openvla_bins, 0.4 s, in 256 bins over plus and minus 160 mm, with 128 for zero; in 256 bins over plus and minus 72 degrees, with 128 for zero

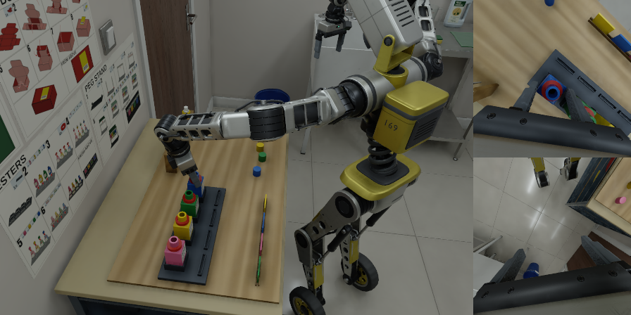R 360 -417 1458, -2 77 64, -82 35 -45, 110. L -130 60 1154, 27 67 69, 33 61 -72, 56. Base. Camera 899, 2 -77 -64

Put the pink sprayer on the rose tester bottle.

128 128 128 128 128 128 255 121 89 124 127 115 122 130 128 128 128
